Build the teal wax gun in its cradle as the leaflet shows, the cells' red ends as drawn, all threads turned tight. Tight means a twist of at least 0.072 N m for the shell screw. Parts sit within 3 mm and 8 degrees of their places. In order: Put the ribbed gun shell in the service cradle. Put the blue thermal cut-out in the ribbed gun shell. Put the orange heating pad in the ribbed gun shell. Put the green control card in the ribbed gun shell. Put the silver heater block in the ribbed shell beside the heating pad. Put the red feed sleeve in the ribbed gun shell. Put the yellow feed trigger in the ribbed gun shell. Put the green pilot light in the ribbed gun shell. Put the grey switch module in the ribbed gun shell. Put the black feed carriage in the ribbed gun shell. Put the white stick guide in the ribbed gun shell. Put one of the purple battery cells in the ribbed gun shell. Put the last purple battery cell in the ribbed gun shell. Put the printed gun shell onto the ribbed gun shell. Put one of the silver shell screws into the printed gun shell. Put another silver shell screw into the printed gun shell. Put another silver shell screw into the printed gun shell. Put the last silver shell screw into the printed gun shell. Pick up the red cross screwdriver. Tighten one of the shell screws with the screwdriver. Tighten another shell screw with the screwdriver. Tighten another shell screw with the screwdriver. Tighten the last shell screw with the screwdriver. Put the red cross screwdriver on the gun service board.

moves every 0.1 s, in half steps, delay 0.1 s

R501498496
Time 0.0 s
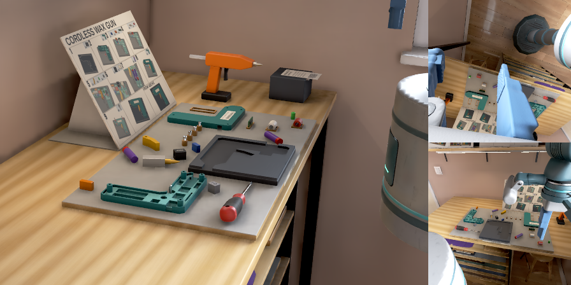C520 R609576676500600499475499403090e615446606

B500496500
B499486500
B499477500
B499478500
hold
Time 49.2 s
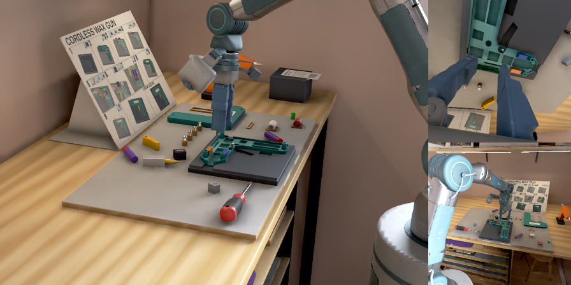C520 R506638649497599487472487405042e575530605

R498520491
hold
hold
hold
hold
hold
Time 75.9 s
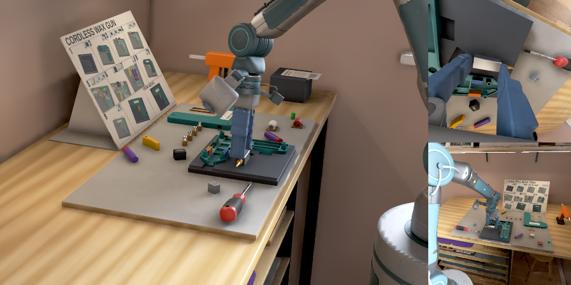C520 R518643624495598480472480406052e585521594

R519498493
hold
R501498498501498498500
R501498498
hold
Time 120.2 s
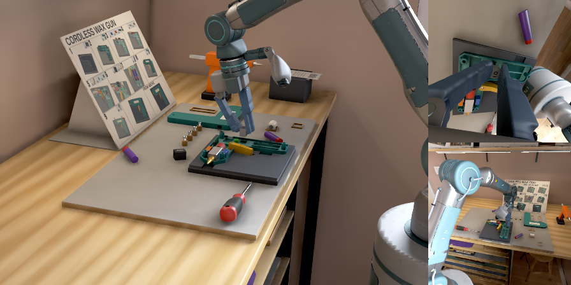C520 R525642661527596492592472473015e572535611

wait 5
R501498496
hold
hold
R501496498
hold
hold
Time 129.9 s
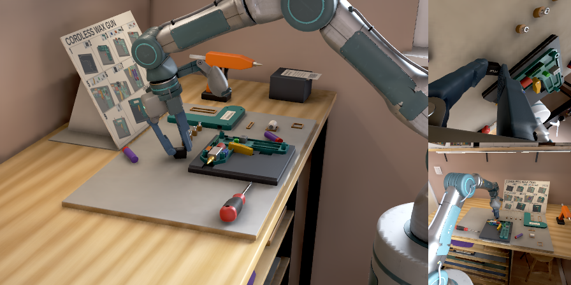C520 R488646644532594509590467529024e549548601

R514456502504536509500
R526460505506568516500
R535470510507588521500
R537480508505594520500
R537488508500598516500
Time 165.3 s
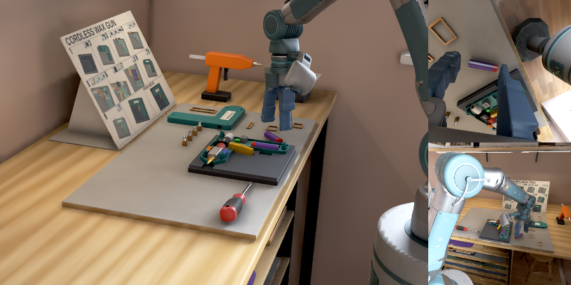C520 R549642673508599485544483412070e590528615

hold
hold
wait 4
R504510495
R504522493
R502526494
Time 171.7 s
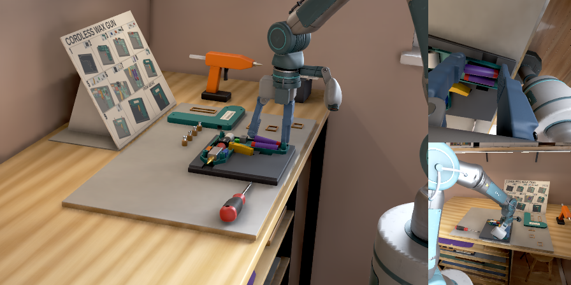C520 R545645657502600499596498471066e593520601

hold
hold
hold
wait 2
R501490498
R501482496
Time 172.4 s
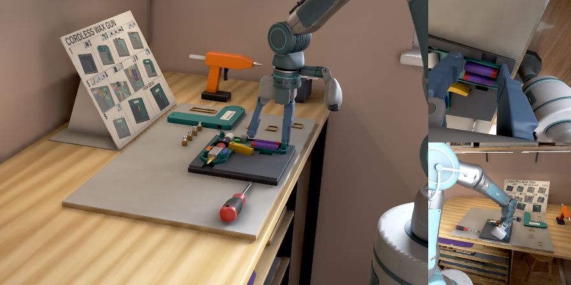C520 R546645657502600499596498471066e594520601

R503470497
R500462500502506501493
R487466515502538501500
R475478530502572501500
R468490539502594501500
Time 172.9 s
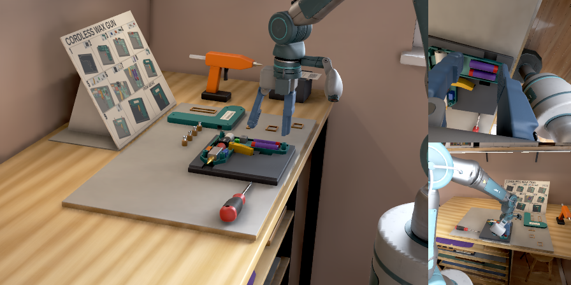C520 R544638659502600500590498456059e594520600

R466494540504598501500
R466496538504598501500
R466496538506598502500
R466496540505600504500
R468496539505600504500
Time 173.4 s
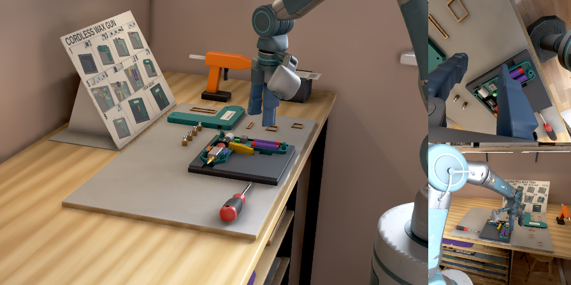C520 R535637669503600502525501403059e588525607

R468498541505598504500
R466498540505598504500
R466498538505598504500
R468496539505598505500
R468496539507598506500
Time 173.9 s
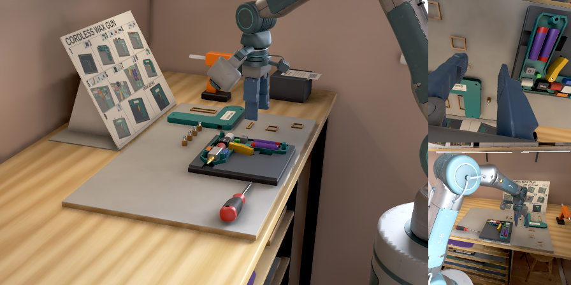C520 R526637680504600504442505419059e581531614

R466496540507598506500
R466498538507598506500
R466496538507598506500
R468496539506598508500
R466496540506598508500
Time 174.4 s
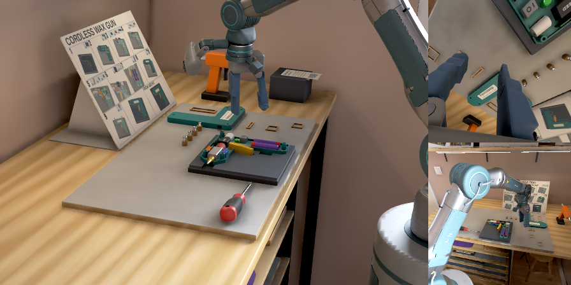C520 R518637691504600506400504492059e575539621

R468498541506598508500
R466498538506598508500
R468498539506598508500
R466498538506598508500
R466500540506598508500
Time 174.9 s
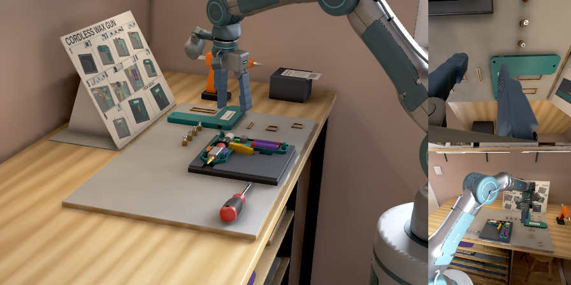C520 R509637702504600508430497571059e568550629

R466502538506596508500
R471504538506592508500
R472508532506584508500
R478510527506572508500
R481514522505558505500
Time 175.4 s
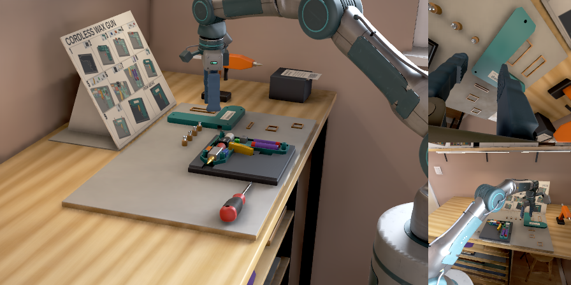C520 R501639712504599509502490600059e561564635

R487518515503540505500
R492522508503522503500
R499514502501510502500
hold
R503496497
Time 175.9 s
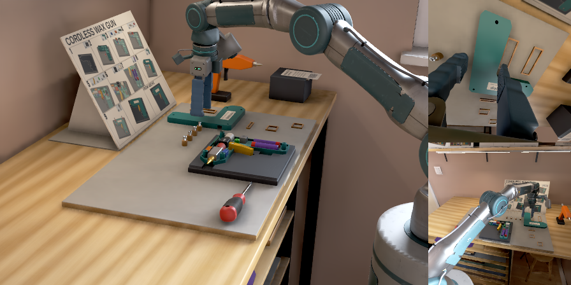C520 R498644715504599510529489595059e560569638

hold
hold
hold
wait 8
R504510499
R504522499
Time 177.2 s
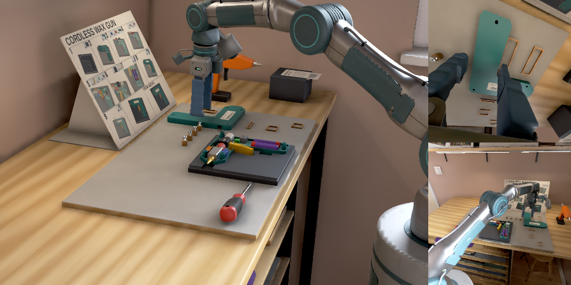C520 R498644715504599510528489595059e560569638

R504528499
R501522498
R501514496
R501510496
R503502497
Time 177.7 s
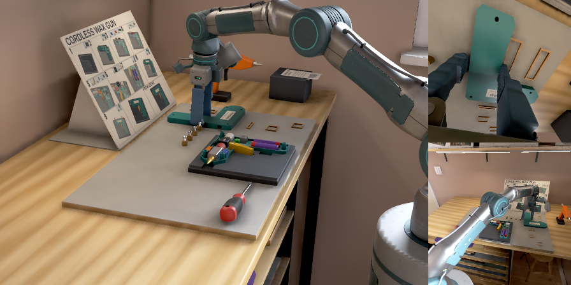C520 R498650715504599510528489595059e559571638

hold
R503496497
hold
R501496496500500500460
R501496496500500500460
R501498496500500500460
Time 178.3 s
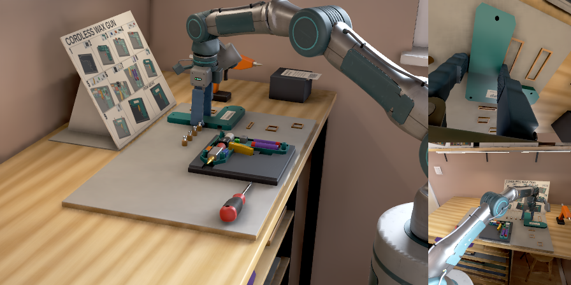C520 R498651715504599510528489595059e559571638

hold
R502498499500500500490
R502498499500500500490
R502498499500500500490
hold
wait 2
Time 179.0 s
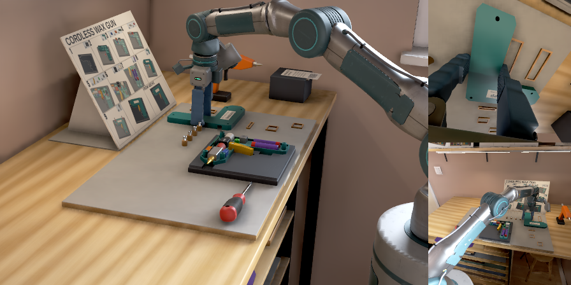C520 R498651715504599510528489595055e559571638

hold
R503490497
R503480497
R503466497
R504456493500496500500
R511446476499474498500
R518444457497448495500
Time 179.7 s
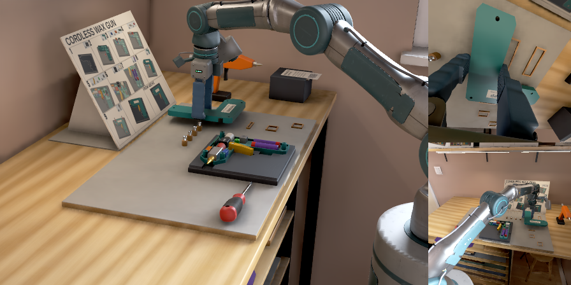C520 R499643714504599510522490597055e560567637

R524454442493428494500
R526468437491418495500
R526482437491416495500
R526486437493416496500
R526490435493416496500
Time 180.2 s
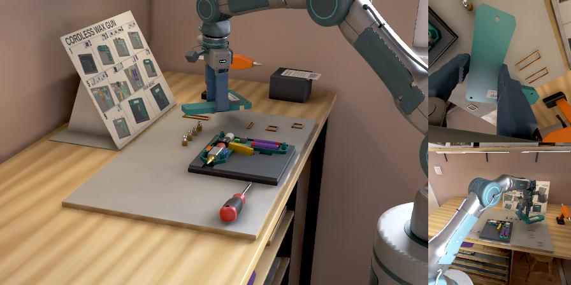C520 R505636699502600506454496589055e567549627

R528494435492416498500
R528496437492416500500
R528496437492416500500
R526496437494416500500
R526496437494416500500
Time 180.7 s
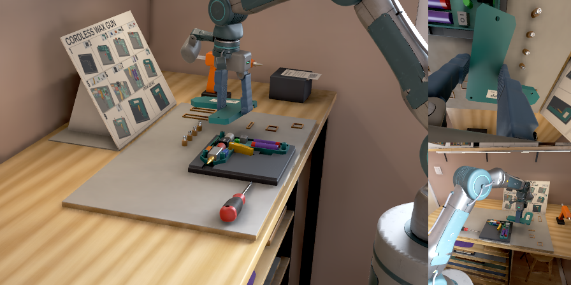C520 R511636683501600501406501534055e574538618

R528496437493416502500
R528498437493414502500
R528498437495414505500
R526496437495416505500
R526496435495416505500
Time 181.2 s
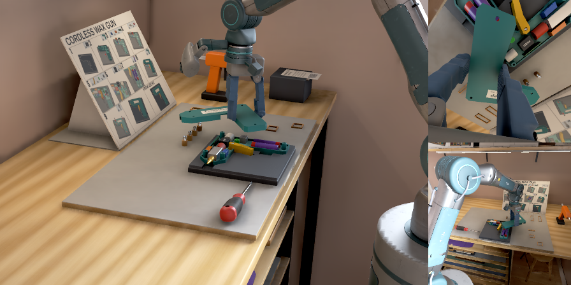C520 R518636668499600496408497461055e580529610

R526498437496416505500
R525498439496418507500
R525496440496422507500
R523496448496430507500
R518498457496444505500
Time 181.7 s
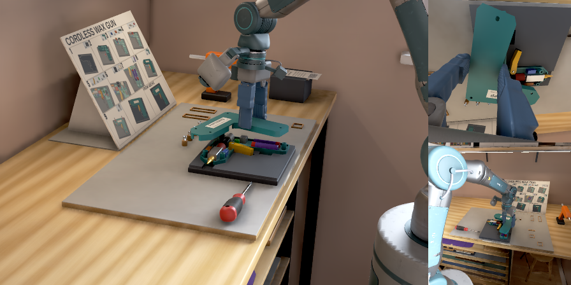C520 R524636653497600491455491411055e586523602

R512508472497464503500
R508516486498482501500
R504514495
hold
hold
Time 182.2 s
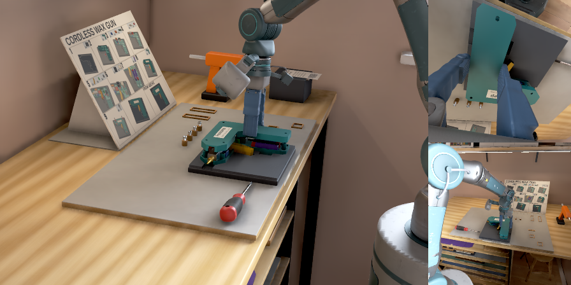C520 R525638650498599489471489405055e586523602

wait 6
R501504498
R501510498
R501510498
R501506498
R502504499502500501500
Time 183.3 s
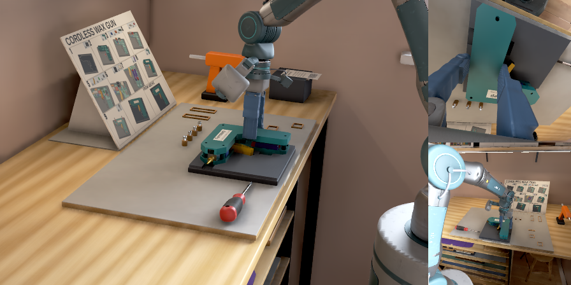C520 R525640650498599489471489405055e586524602

hold
R501502496
R501502496
hold
hold
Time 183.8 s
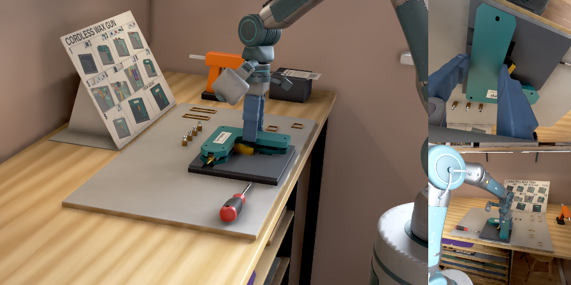C520 R525642650498599489471489405055e585524603

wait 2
R501498496
R501502496
R501504498
R501504498
R502502499
R503502497
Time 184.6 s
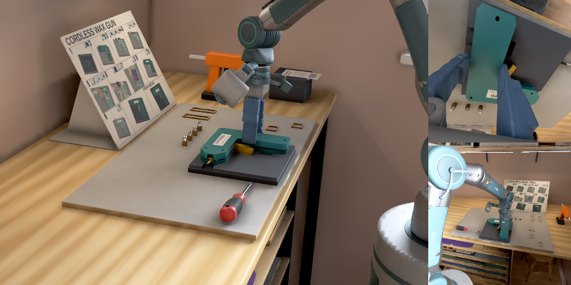C520 R525643650498599489471489405055e585524603

hold
R501500498
hold
hold
hold
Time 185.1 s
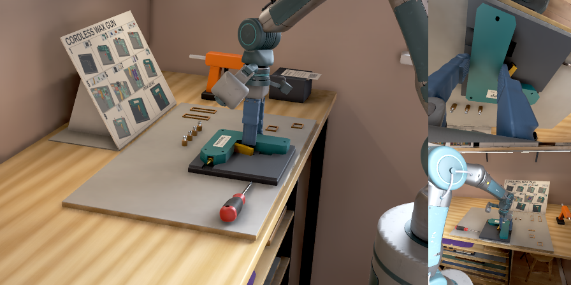C520 R525644650498599489471489405055e584524603

R503498497500500500510
R503498497500500500504
hold
hold
R501496498
hold
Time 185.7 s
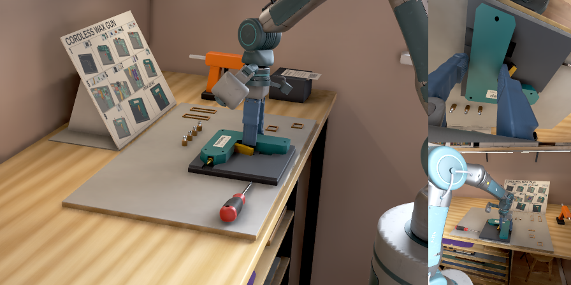C520 R525644649498599489471489405059e585524603

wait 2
R501492496
R501482496
R501470496
R498458499502504501460
R481446507506522502460
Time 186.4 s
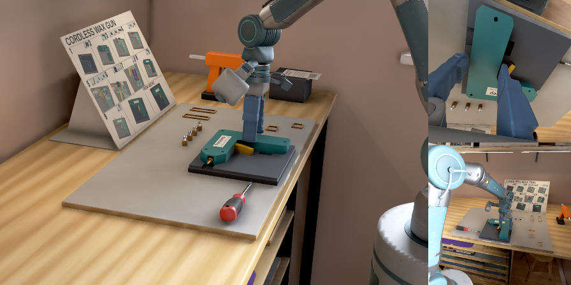C520 R525640649498599489471489405059e586523601

R460438518511546505460
R439446527514570508500
R425460531517586513471
R418480535518594517500
R418490535516594523500
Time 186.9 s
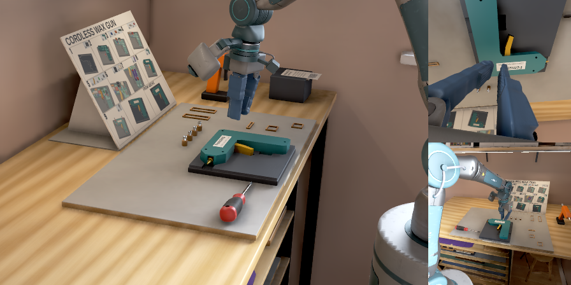C520 R512628656490599504427495432013e584523599

R419502536513590528500
R424510535512586532500
R432522529510576532500
R442528523507564529500
R455538519506550524500
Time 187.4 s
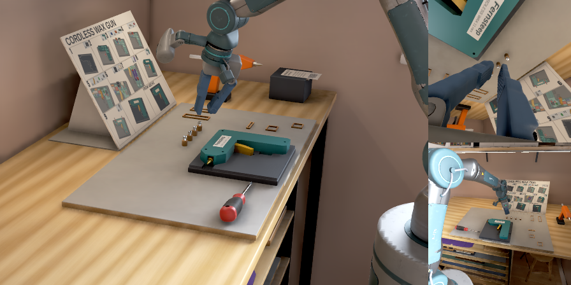C520 R492631664479594526402478498013e576527600

R469544514503536518500
R483546508503520511500
R493536502
R501522498
hold
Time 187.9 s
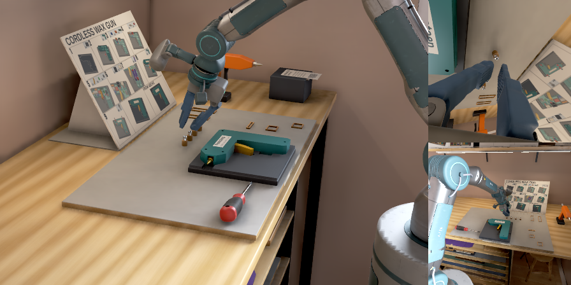C520 R486642667475591533407468518013e570531602

hold
hold
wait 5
R498510499
R494522498
R494528498
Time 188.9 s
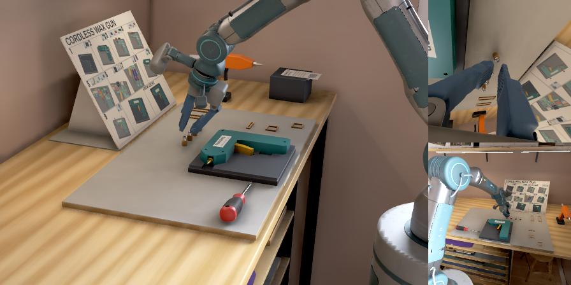C520 R486644667475591533407468518013e569532603

R499522498
R502514499
R502508499
R502504499
hold
